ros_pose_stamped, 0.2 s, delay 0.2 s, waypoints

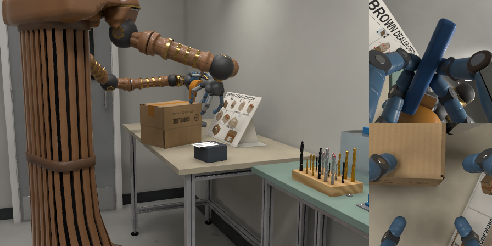R 664 -199 209, -1 53 -85, 69 -61 -40, 122, tips 0 -72 179, 69 0 179, -1 70 179, -69 0 179. L 872 -77 333, 21 -98 0, 63 13 77, 22, tips 0 20 176, 28 -2 179, 21 -22 175, -8 2 170. Base. Camera -989 -1643 467, 71 68 -16, 69 -72 0
right_pose: {position: {x: 0.6638, y: -0.1994, z: 0.2094}, orientation: {x: -0.892, y: -0.356, z: -0.096, w: 0.261}}
right_gripper: {position: 0.1218}
right_thumb: {thumb_x: 0.0000, thumb_y: -0.0718, thumb_z: 0.1788}
right_index: {index_x: 0.0693, index_y: 0.0001, index_z: 0.1789}
right_middle: {middle_x: -0.0005, middle_y: 0.0696, middle_z: 0.1787}
right_ring: {ring_x: -0.0694, ring_y: 0.0000, ring_z: 0.1788}
left_pose: {position: {x: 0.8717, y: -0.0769, z: 0.3333}, orientation: {x: 0.636, y: 0.311, z: -0.171, w: 0.686}}
left_gripper: {position: 0.0220}
left_thumb: {thumb_x: 0.0000, thumb_y: 0.0201, thumb_z: 0.1760}
left_index: {index_x: 0.0284, index_y: -0.0025, index_z: 0.1786}
left_middle: {middle_x: 0.0214, middle_y: -0.0215, middle_z: 0.1753}
left_ring: {ring_x: -0.0079, ring_y: 0.0015, ring_z: 0.1697}
base: {forward: 0.0000, left: 0.0000, turn_left: 0.000}

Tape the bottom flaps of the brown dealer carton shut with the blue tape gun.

right_pose: {position: {x: 0.6644, y: -0.2002, z: 0.2017}, orientation: {x: -0.895, y: -0.360, z: -0.101, w: 0.242}}
right_gripper: {position: 0.1060}
right_thumb: {thumb_x: 0.0000, thumb_y: -0.0583, thumb_z: 0.1779}
right_index: {index_x: 0.0690, index_y: 0.0004, index_z: 0.1788}
right_middle: {middle_x: -0.0006, middle_y: 0.0695, middle_z: 0.1788}
right_ring: {ring_x: -0.0694, ring_y: -0.0005, ring_z: 0.1792}
left_pose: {position: {x: 0.8576, y: -0.0766, z: 0.3333}, orientation: {x: 0.635, y: 0.319, z: -0.179, w: 0.680}}
left_gripper: {position: 0.0077}
left_thumb: {thumb_x: 0.0000, thumb_y: 0.0057, thumb_z: 0.1675}
left_index: {index_x: -0.0017, index_y: -0.0003, index_z: 0.1619}
left_middle: {middle_x: 0.0003, middle_y: 0.0020, middle_z: 0.1624}
left_ring: {ring_x: 0.0007, ring_y: 0.0002, ring_z: 0.1636}
base: {forward: -0.0004, left: 0.0000, turn_left: 0.000}
